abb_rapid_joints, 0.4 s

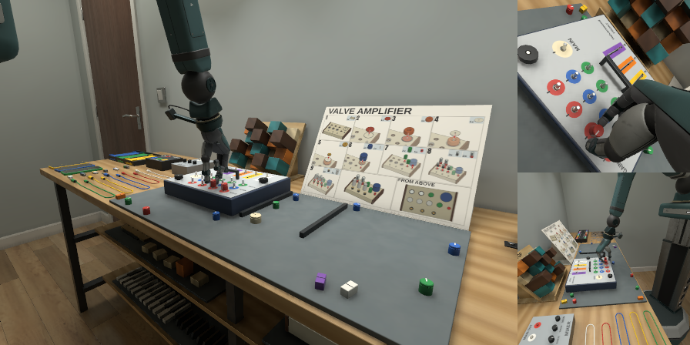R joints 16 59 105 -3 0, 541 -121 85, -28 8 -96, 92 -26 -29, 11, tips 16 28 124, 15 66 125, 6 43 74. Torso joints 818. Base. Camera -104 -406 266, 94 23 -23, 24 -97 -1
MoveAbsJ [15.9,58.7,104.5,-3.4,0.0], vmax, fine, tool0;
g_MoveTo 11.2;
Set_thumb [15.5,28.2,124.5];
Set_index [15.1,65.6,125.4];
Set_middle [6.3,43.2,73.9];
Set_torso [818.0];
Set_base [0.0,0.0,0.0];

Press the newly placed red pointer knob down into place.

MoveAbsJ [16.0,59.0,103.3,-1.9,0.0], vmax, fine, tool0;
g_MoveTo 11.0;
Set_thumb [15.4,28.1,124.5];
Set_index [15.0,65.4,125.3];
Set_middle [6.2,43.1,74.0];
Set_base [-0.1,0.0,0.0];
